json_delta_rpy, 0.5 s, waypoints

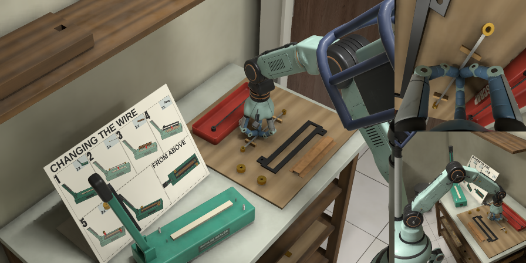R 519 -118 19, 0 1 -100, 100 1 0, 2, tips 0 -11 132, 7 4 132, -7 4 132. Base. Camera -242 953 1214, 51 -54 -67, -75 -66 -4

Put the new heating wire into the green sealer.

{"arm": {"position": {"x": -1.3, "y": 2.9, "z": 36.6}, "grip": 0.00, "thumb": {"thumb_x": 0.0, "thumb_y": 1.3, "thumb_z": -0.5}, "index": {"index_x": -2.1, "index_y": -0.6, "index_z": -1.5}, "middle": {"middle_x": 2.1, "middle_y": -1.4, "middle_z": -1.5}}, "base": {"forward": -0.1, "left": 0.2, "turn_left": 0.0}}
